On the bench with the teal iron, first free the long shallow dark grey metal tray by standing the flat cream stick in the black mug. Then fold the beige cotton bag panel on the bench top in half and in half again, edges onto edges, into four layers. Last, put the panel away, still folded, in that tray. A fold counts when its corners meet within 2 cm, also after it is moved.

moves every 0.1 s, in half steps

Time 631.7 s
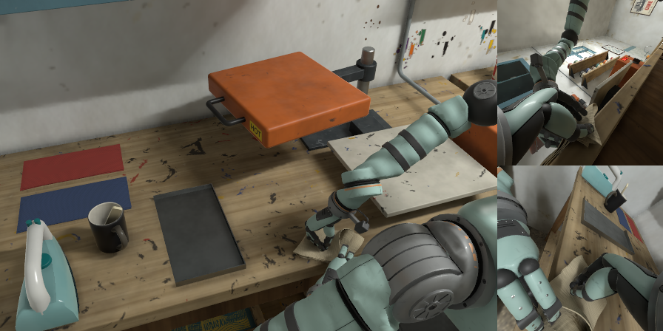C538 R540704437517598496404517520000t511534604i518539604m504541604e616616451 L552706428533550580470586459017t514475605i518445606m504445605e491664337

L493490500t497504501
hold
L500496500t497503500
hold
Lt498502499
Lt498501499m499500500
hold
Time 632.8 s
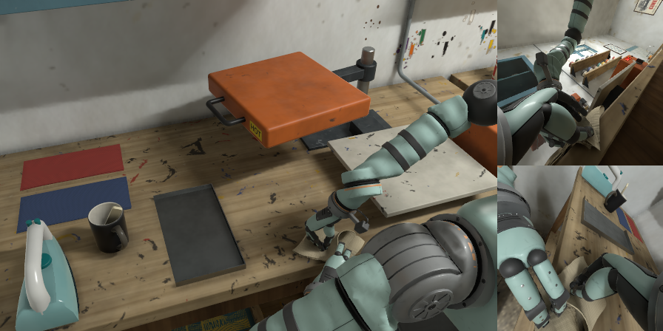C538 R540704438517598496404517520000t511534604i518539604m504541604e616616451 L551704428534550580473586457020t512478604i518445606m503446605e490663337

L502488503495500489500
L500490504494500487500t500498500m501500500
L500492504495500489500
L501494502497500495500t501498500
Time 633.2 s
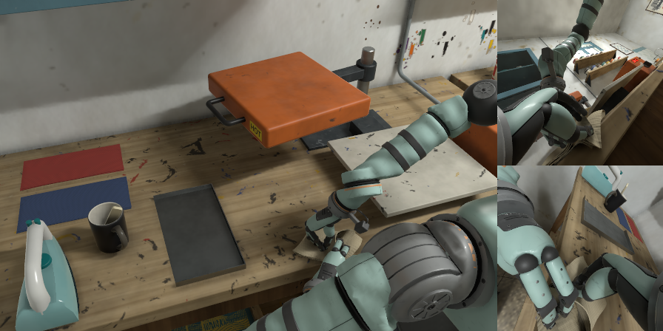C538 R540704438517598496404517520000t511534604i518539604m504541604e616616451 L551702429539550577481587454019t512476605i518445606m504446605e490662338

L503496501499500498500
hold
hold
L502496499
hold
hold
hold
hold
hold
Lt500501500
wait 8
Lt500499500
hold
hold
hold
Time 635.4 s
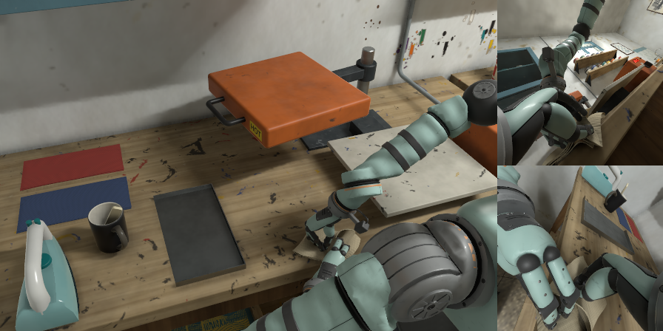C538 R540704438517598496404517520000t511534604i518539604m504541604e616616451 L551702429539550577481587454018t512476604i518445606m504446605e489662338

hold
hold
hold
hold
hold
Lt499500500
hold
Lt499501500
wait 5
Lt500500499
hold
hold
hold
Lt500500501
Lt500499500i499503499
Lt501495499i499506498m500502499
Lt501493498i499506498m500503499
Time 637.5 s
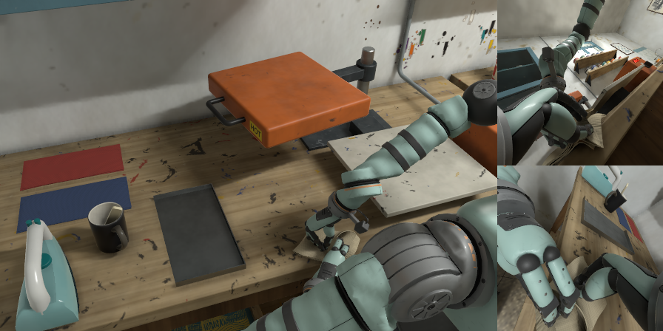C538 R540704438517598496404517520000t511534604i518539604m504541604e616616451 L551702429539550577481587454016t513475604i518448605m504446605e489662338

Lt500495499i500504499
Lm500501500
Lt500500501i500500501
Lt500502501i500499501
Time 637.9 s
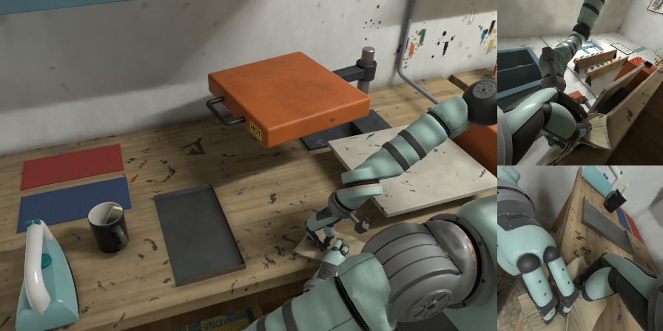C538 R540704438517598496404517520000t511534604i518539604m504541604e616616451 L551702429539550577481587454008t513471603i517451604m504448604e489662338

hold
hold
Lt500502500
Lm500500501
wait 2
Lt500501501
Li500499501
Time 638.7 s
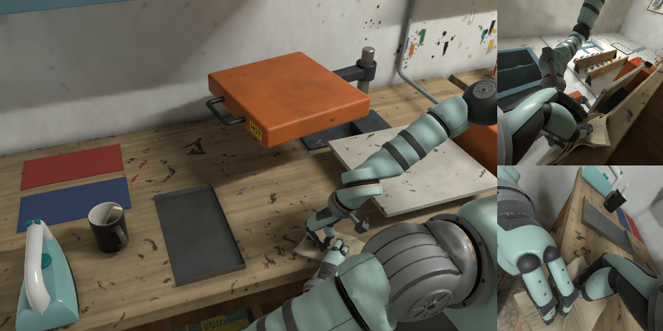C538 R540704438517598496404517520000t511534604i518539604m504541604e616616451 L551702429539550577481587454011t513473604i517451605m504448605e489662338

hold
Lm500501500
Li500501500
hold
Lm500501500
Lt499500500
Li500501500
hold
hold
Lm500501500
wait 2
Lt500499500
hold
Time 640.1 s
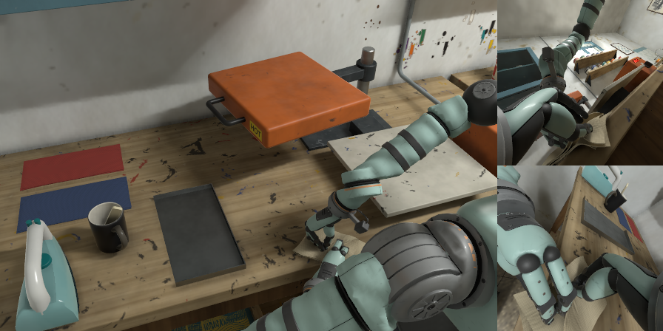C538 R540704438517598496404517520000t511534604i518539604m504541604e616616451 L551702429539550577481587454009t512473604i517451605m504450605e489662338

hold
Li500501500
hold
hold
Lm500501500
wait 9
L502498499t501495499i500503499m500502499
Lt501492498i500505498
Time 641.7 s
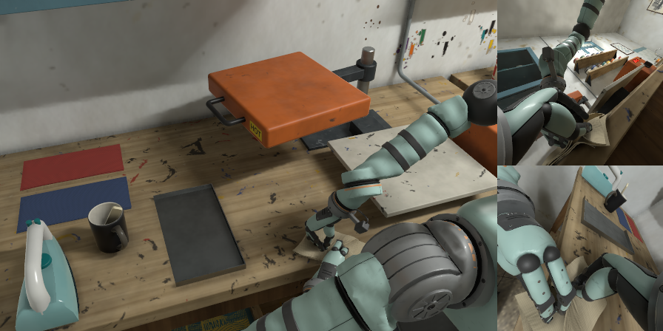C538 R540704438517598496404517520000t511534604i518539604m504541604e616616451 L551702429539550577481587454004t513470604i517454605m504452605e489662338

L502500499i500505498m500502499
L501500497m500502500
L501500497t500497499
L501500497t499500502i500501502m500503501
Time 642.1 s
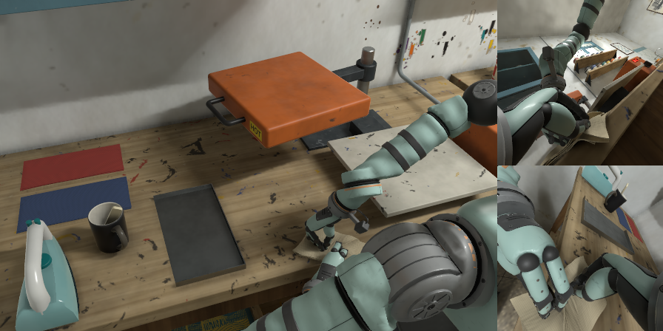C538 R540704438517598496404517520000t511534604i518539604m504541604e616616451 L550703429539550577481587454000t513466603i517456604m504454605e489662338

L501500497m500504501
L501500497t500499501i500504500m500504500
Lt500495500i500506498m500505500
L501500497t500495500m500505500
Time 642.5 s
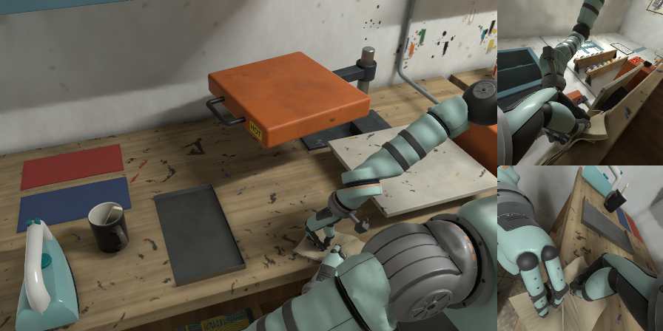C538 R540704438517598496404517520000t511534604i518539604m504541604e616616451 L550703429539550577481587454000t513466605i518458606m504458605e489662338

Lt500494500
L502498499t500495499i500503499m500502499
Lt501492497i499507498m500503498
Lt501488496i499510496m500505497
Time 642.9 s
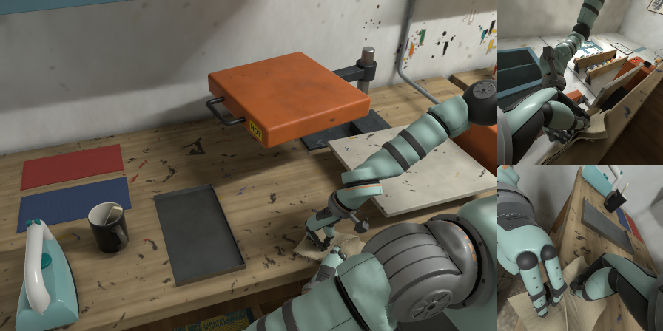C538 R540704438517598496404517520000t511534604i518539604m504541604e616616451 L550704429539550577481587454000t513464605i518458606m503460606e489662338

hold
hold
hold
hold
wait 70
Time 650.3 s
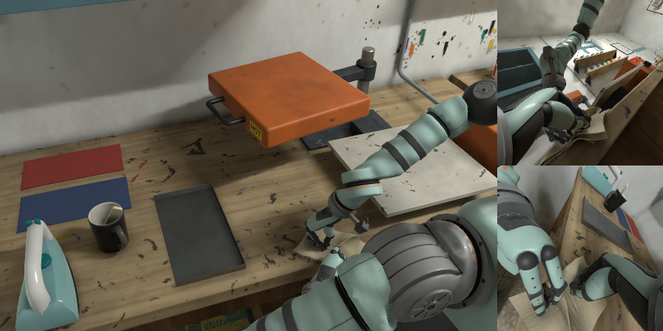C538 R540704438517598496404517520000t511534604i518539604m504541604e616616451 L550704429539550577481587454000t512464605i519461605m503461605e489662338

hold
hold
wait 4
L504496500502500503500
L504494500502500508500t501493498i499503499m500500499
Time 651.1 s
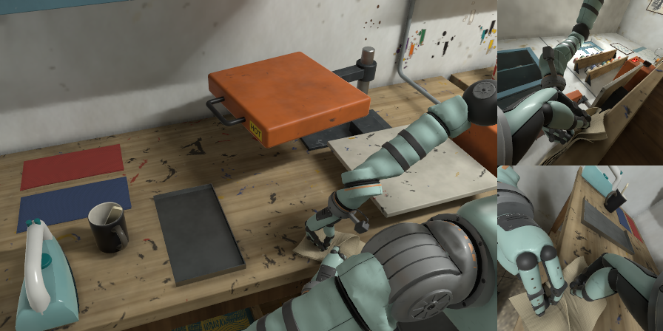C538 R540704438517598496404517520000t511534604i518539604m504541604e616616451 L550703429539550578480587454000t512464605i519461605m503461605e490662338

L504492500504500510500t501505500i500493501m499488502
L506492501506500513500t501514499i499483501m500483500
L507492500506500513500t501515499m500485500
L507492500507500512500t500514499i499487499m501488499
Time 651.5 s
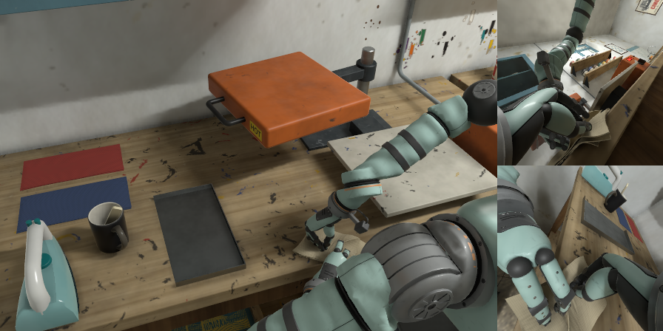C538 R540704438517598496404517520000t511534604i518539604m504541604e616616451 L551703429535550579474586457007t513470605i519452607m502449606e490662337

L507492500506500510500t500512499i499492499
L506492501502500508500t500511500
L506492501t500510500
L506494501501500502500t500508501
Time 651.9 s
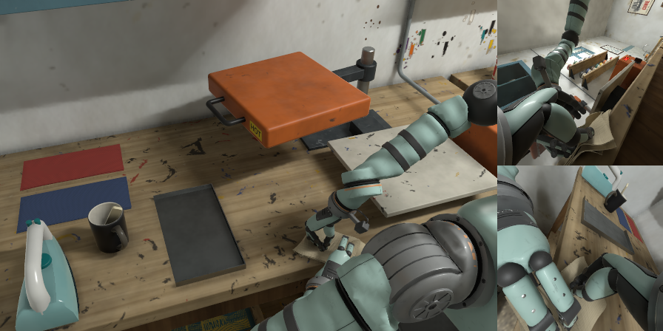C538 R540704438517598496404517520000t511534604i518539604m504541604e616616451 L552701430531550581468586460027t513480603i518441605m503440605e490663336

L503496501t500507501
hold
hold
L502496499501500502500t500504501
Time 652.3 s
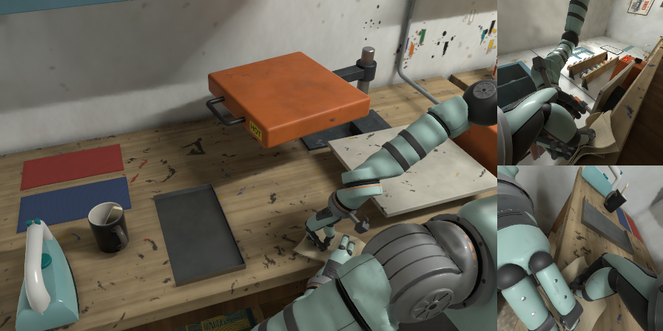C538 R540704438517598496404517520000t511534604i518539604m504541604e616616451 L552700430531550581467586460030t513483604i518441605m503440605e490663336

L502496496502498503500
L501496497502490503500t500503501
L500496500502482503500t500503501
L498496501501478506500t500502501
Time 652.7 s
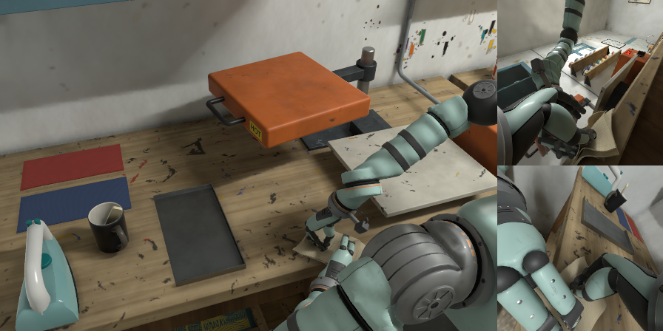C538 R540704438517598496404517520000t511534604i517538604m504541604e616616451 L551700430522549584469585458030t513483605i518441605m503440605e493665332

L498496501501478506500e533526470
L497498502502480503500
L497498502502482503500t499501500
L498498501t499501500
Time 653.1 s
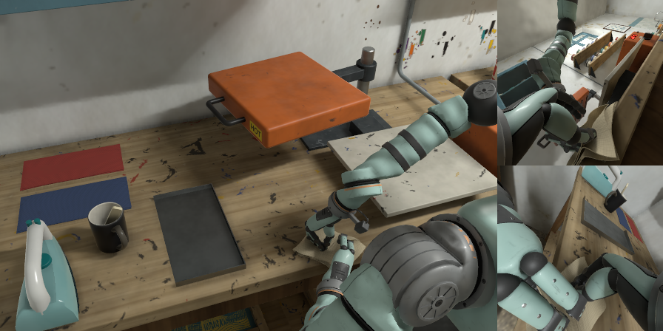C538 R540704438517598496404517520000t510534604i517538604m504541604e616616451 L550700430508549587472585455030t514482605i518441605m503440605e501671326

L501498502499496503500t498501500
Lt498501500
hold
L502498499t498501500
Lt497500500
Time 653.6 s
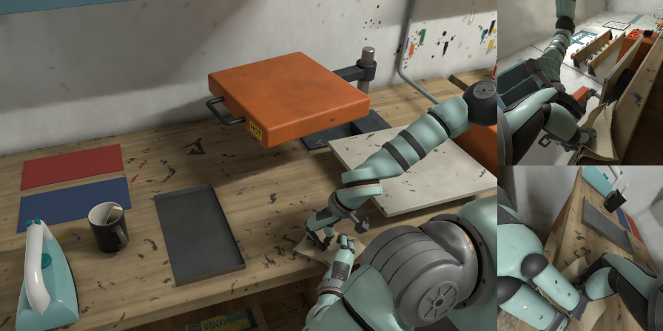C538 R540704438517598496404517520000t510534604i517538604m504541604e616616451 L549700430507549587472584454029t514482605i518441605m503440605e502671325

hold
hold
hold
hold
hold
hold
Lt499501500
hold
hold
hold
hold
hold
Lt500501500
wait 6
Lt500500499
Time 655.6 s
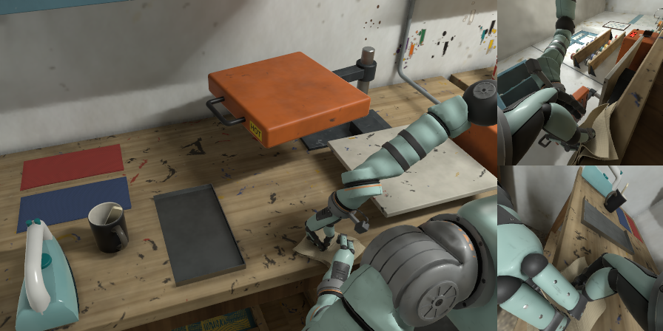C538 R540704438517598496404517520000t510534604i517538604m504541604e616616451 L549700430507549587472584454028t513481605i518441605m503440605e502671325

hold
hold
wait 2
Lt499501501
hold
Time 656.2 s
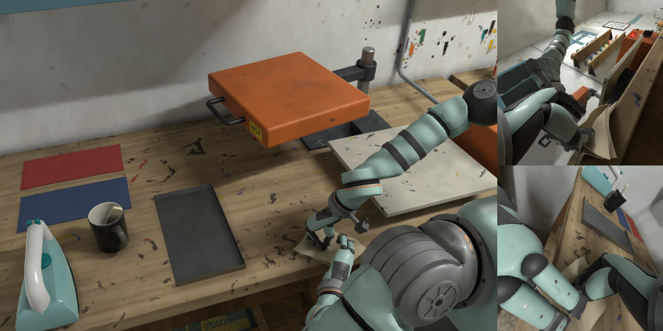C538 R540704438517598496404517520000t510534604i517538604m504541604e616616451 L549700430507549587472584454028t513481604i518441605m503440605e502671325

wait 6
Lt500501500
hold
hold
hold
hold
L502496499502502503500
L503494501501502506500
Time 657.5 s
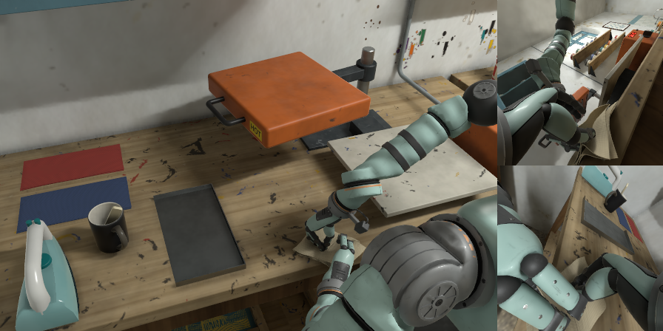C538 R540704438517598496404517520000t510534604i517538604m504541604e616616451 L549700430507549587471584455028t513481604i518441605m503440605e501671325

L501494502501502506500t499500500
L498496501501502506500
hold
hold
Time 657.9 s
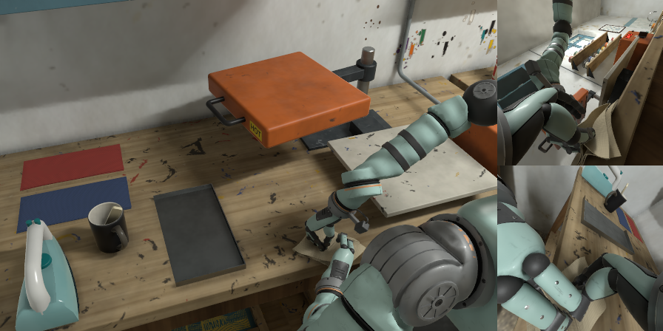C538 R540704438517598496404517520000t510534604i517538604m504541604e616616451 L549700431506549587467583456028t513480604i518441605m503440605e501671325

hold
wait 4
L502498499500500496500t499498500i500502500m500503500
L499500498499500491500t500496500i500505500m500505500
L498502497498500489500t500496500m500505500
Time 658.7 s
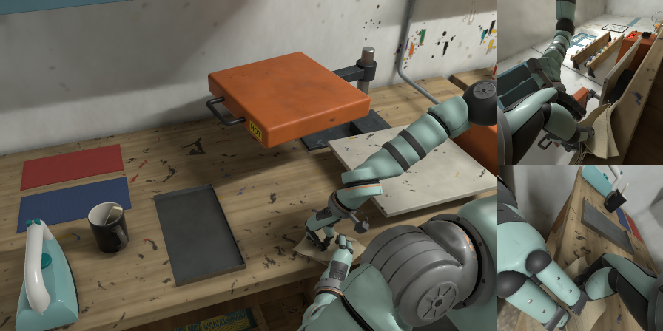C538 R540704438517598496404517520000t510534604i517538604m504541604e616616451 L549700431508549587471585455022t513478604i518444605m503443605e500670326

L498502497498500489500t500496500i500505500m500505500
L500502496497500488500t500497500i500505500m500505500
L500502496497500488500t499497500i500505500m500505500
L500502496498500489500t499497500i500505500m500505500
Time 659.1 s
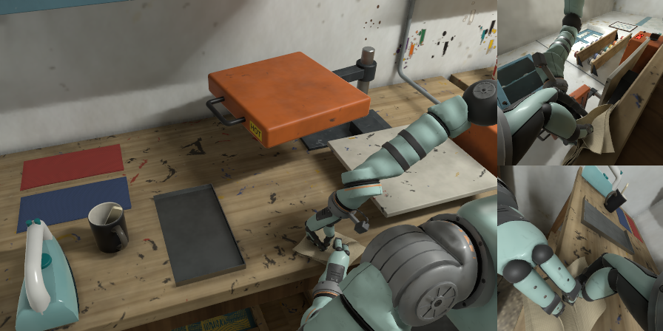C538 R540704438517598496404517520000t510534604i517538604m504541604e616616451 L548701430513550586479586453012t513474604i518450605m503449605e499670326

L500502496498500492500t500496500i500505500m500505500
L501502497499500494500t500496500i500505500m500506500
L501502497500500496500t500496500i500506500m500506500
Lt500496500i500506499m500506499
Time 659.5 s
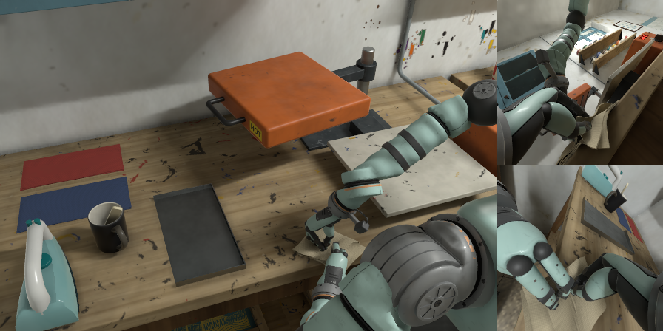C538 R540704438517598496404517520000t510534604i517538604m504541604e616616451 L548702429515550585483586453002t513469604i518454606m503455606e499669327

Lt500496501i500506499m500506500
L502496499500500500500t500495500i500506498m500506499
Lt500493499m500505499
Lt500494498i499504499m501503498
Lt500489497i499506498m501505498
Lt500487496i499508497m501505497
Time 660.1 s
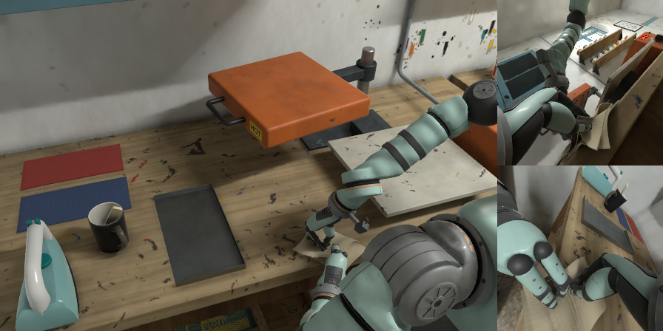C538 R540704438517598496404517520000t510534604i517538604m504541604e616616451 L548702429515550585483586452000t513469606i518457606m503459606e499669327

hold
Li499508497m500505497
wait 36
R503494498
R503490498
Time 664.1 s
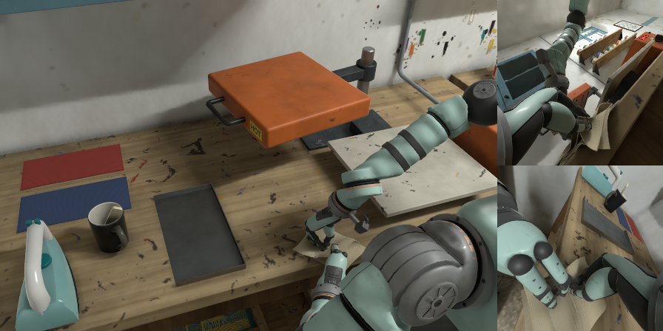C538 R541703438517598496404517520000t510534604i517538604m504541604e616616451 L548702429515550585483586452000t513468606i518457606m503459606e499669327

R502486499
R500486500
R498484501 L506496499
R497484502 L508494498
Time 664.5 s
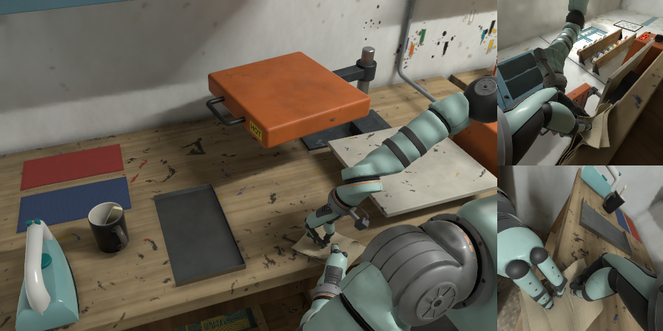C538 R540701438517598496404517520000t510534604i517538604m504541604e616614451 L548702429515550585483586453000t513468606i518457606m503459606e499669326

R497484502t503505499i499500500m500499500 L509492495
R498486501t502504499i500501500 L509490495
R498490501 L508490498
R500492500t502503499i501500500m500499500 L506490499
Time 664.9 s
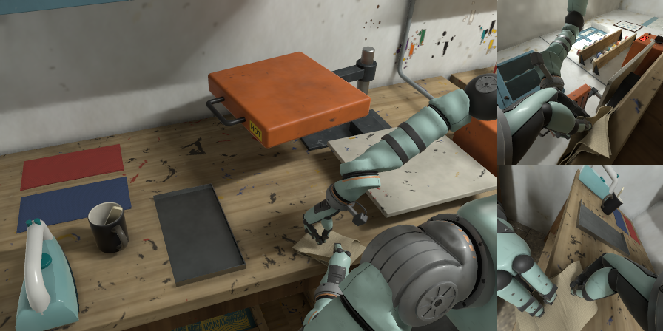C538 R539699438517598496404517520000t510534604i517539604m504541605e615613451 L549701429515550585483586452000t513468606i518457606m503459606e500670325

R502494499i501501500 L505490497
L505492497
Rt501503499i500502500 L503494498
Rm500500499
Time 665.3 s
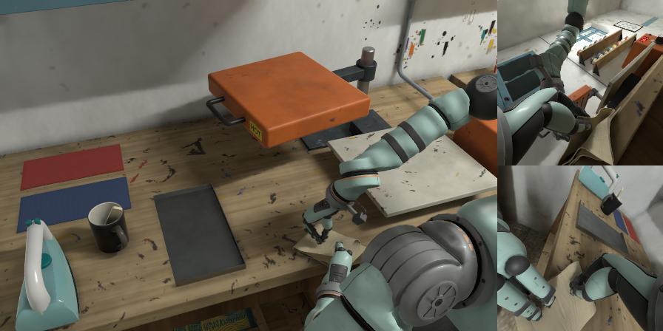C538 R539698438517598496404517520000t511534604i518539604m503541605e615612451 L550699428515550585483586452000t513468606i518457606m503459606e500669325

hold
hold
Rt502504499i501501500m500499500
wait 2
Rt501503499i500502501 L502496496500504500500
L501496494500506500500
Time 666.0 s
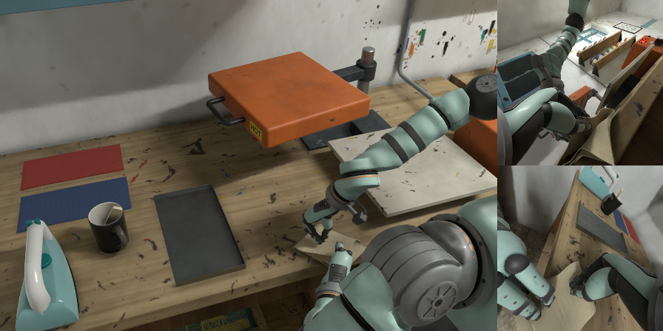C538 R539698438517598496404517520000t511534604i518540605m503541605e615612451 L550699428517550585482586453000t513468606i518457606m503459606e499669325

Rt501502499 L500498496500506500500
Rt501502499 L500498493500508500500
Rt501503499i500499499 L501498490500508500500
L500498493500508500500
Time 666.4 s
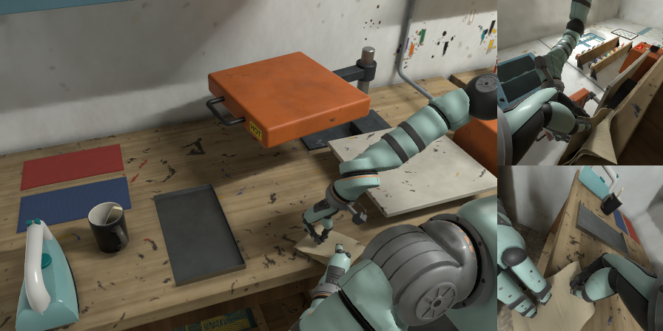C538 R539698438517598496404517520000t511534604i518541605m503541605e615612451 L549700426522550584480586454000t513468606i518457606m503459606e496666327

L500498493500510500500
L500498493500508500500
Rt501503499 L501498497
L503498498500502500500
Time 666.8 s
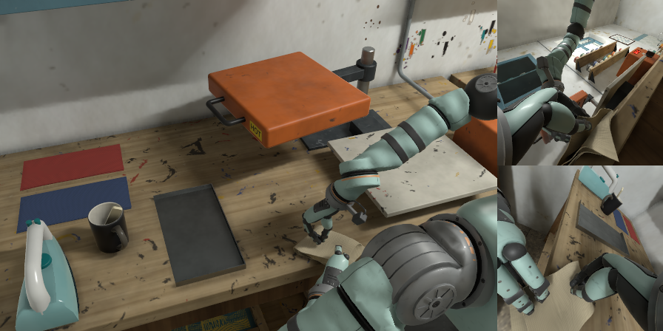C538 R539698438517598496404517520000t511535604i519541605m503541605e615612451 L549700426526550583478586455000t513468606i518457606m503459606e493663328

hold
hold
R507500496 L503500498
R513502494 L503500498501502502500
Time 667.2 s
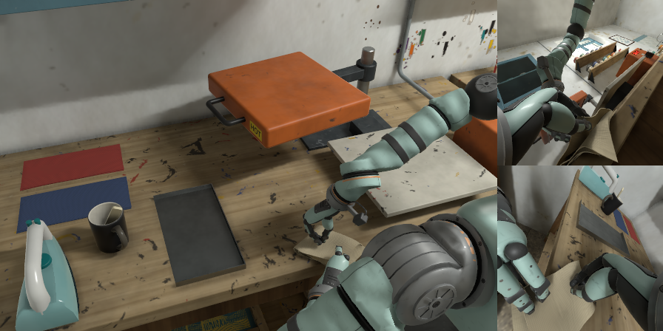C538 R539699438517598496404517520000t511535604i519541605m503541605e616612451 L549700425526550583478586455000t513468606i518457606m503459606e493663328

R516502492t501503499 L505500497501504502500
R518504491 L505502497500504500500
R518504491 L505502497
R516504492 L505502497500502500500
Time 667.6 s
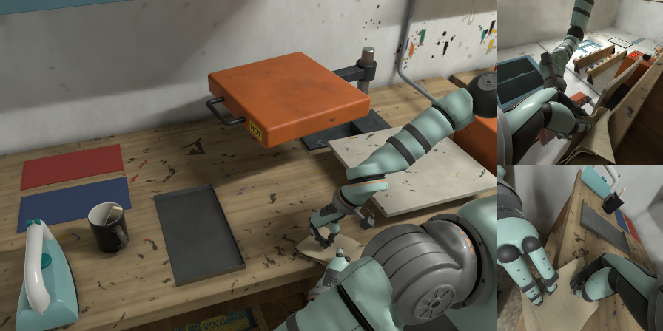C538 R542700437517598496404517520000t511535604i519541605m503541605e617612452 L550701425528550582477586456000t513468606i518457606m503459606e492663329

R510506494
R505506497
R503506498
R503506498t501504499i499498499
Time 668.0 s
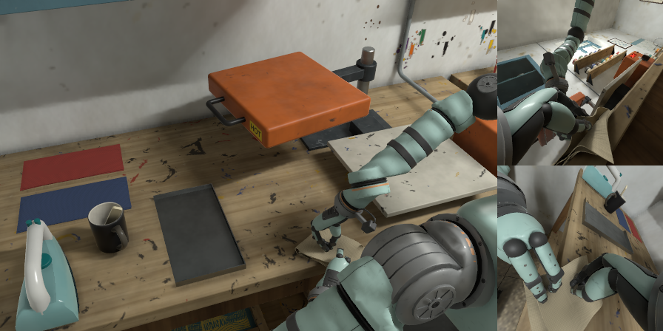C538 R544702436517598496404517520000t511535604i519541605m503541605e617613452 L550701425529550582476586456000t513468606i518457606m503459606e492663330

R502504499
R502504499
R503502498t502508498i499493498m500497499
R503502498
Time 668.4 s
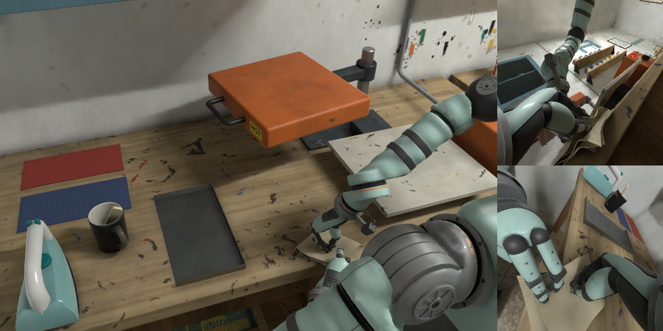C538 R543703436517598496404517520000t511536604i518541605m503541605e617614452 L550701425529550582476586456000t513468606i518457606m503459606e492663330

hold
hold
Rt503508497m501497498
hold
Ri499494498
Rm500497499
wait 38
Lt501491497i499505498m501503498
L503496501t500498498i499498499m501496499
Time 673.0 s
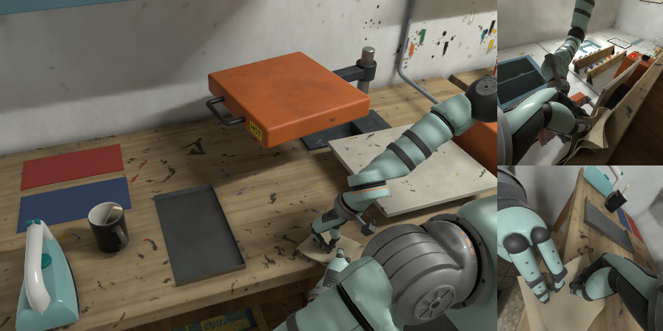C538 R543704436517598496404517520000t511535604i518538604m503540605e617615452 L550701425529550582476586456000t513468606i518457606m503459606e492663330

Lt500504499i500491500m501489500
Lt500506499i500490500m500490499
Lt500506500i500492500m500492500
Li500497500m500497500
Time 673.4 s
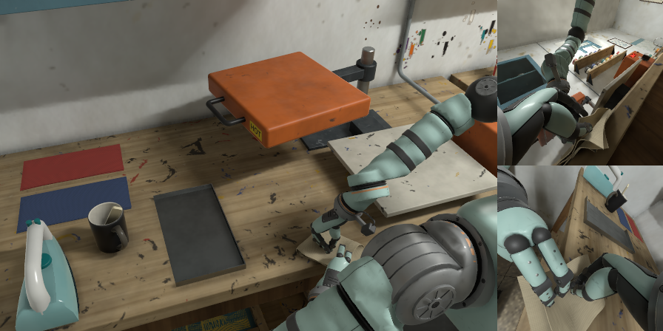C538 R543704436517598496404517520000t511535604i518538604m503540605e617615452 L550701425529550582476586456011t513472604i518449606m503449605e492663330

Lt500501500m500499500
hold
L503496501
L503494501
L503494498
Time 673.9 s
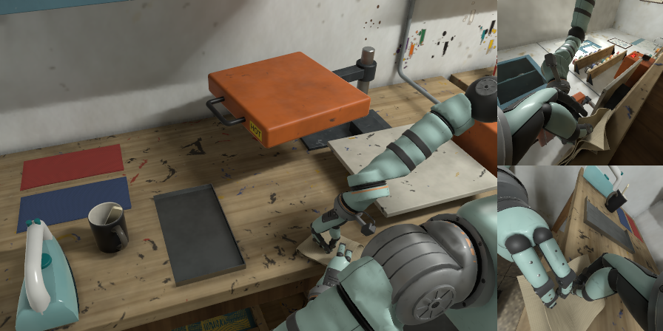C538 R543704436517598496404517520000t511535604i518538604m503540605e617615452 L550701425529550582476586456014t513474604i518447606m503447605e492663330

L502494496
L500496496500502500500
L496498490500504500500
L496498486500504500500
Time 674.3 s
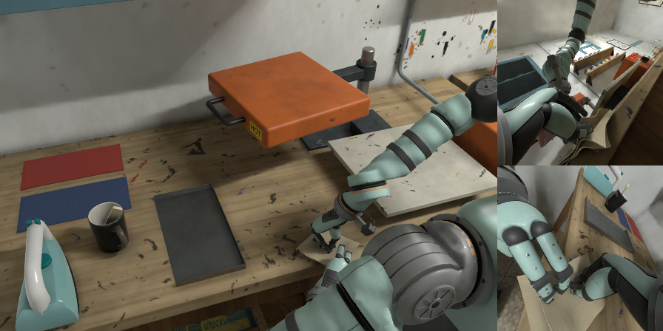C538 R544704436517598496404517520000t511535604i518538604m503540605e617615452 L550701424530550581476586456014t513474604i518447606m503447605e491662330

L495498484499504498500
L491500482498506497500
L489500481497506495500
L489500478498504497500
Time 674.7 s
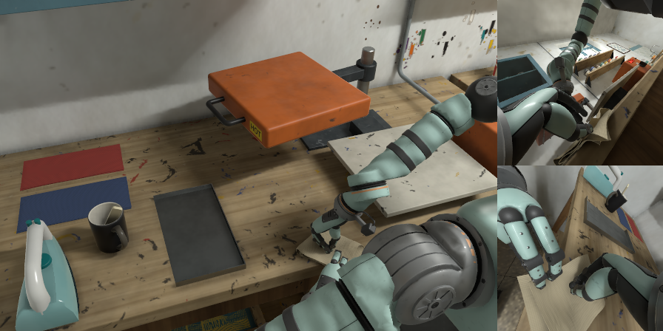C538 R543704436517598496404517520000t511535604i518538604m503540605e617615452 L547701420535550579476586455014t513474604i518447606m503447605e488658330

L489500478500504496500
L488500477498504497500
L488500477498504497500
L493500485
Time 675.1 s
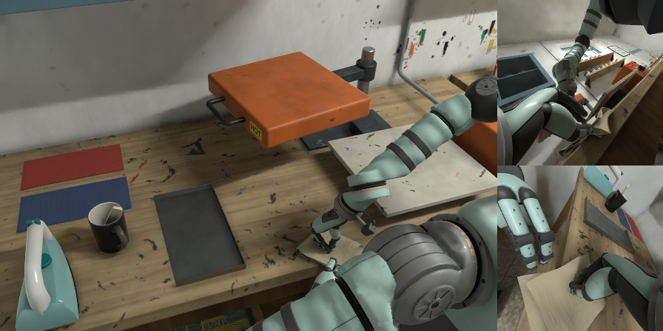C538 R543704436517598496404517520000t511535604i518538604m503540605e617615452 L544702415538550577477586455014t513474604i518447606m503447605e486653328

L499498494
L503498498500502500500
hold
L502496499
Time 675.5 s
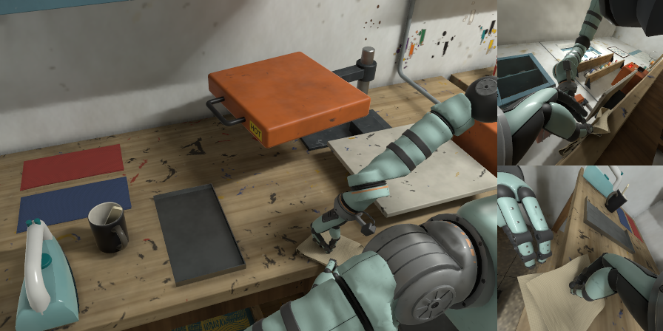C538 R544704436517598496404517520000t511535604i518538604m503540605e617615452 L544702415539550577477587455014t513474604i518447606m503447605e486653329

hold
hold
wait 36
R503498501 L503502501t500501500i500499500m500499500
R502498503 L503506501t500505500i500495500m500495500
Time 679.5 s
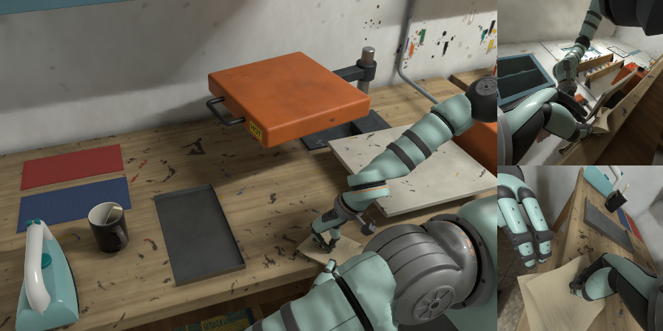C538 R543704436517598496404517520000t511535604i518538604m503540605e617615452 L544703415539550577477587455015t513474604i518447606m503447605e486653329

R500498504 L503506501
R500498504 L504508502
R500496504 L504510502
R500496507 L502512503
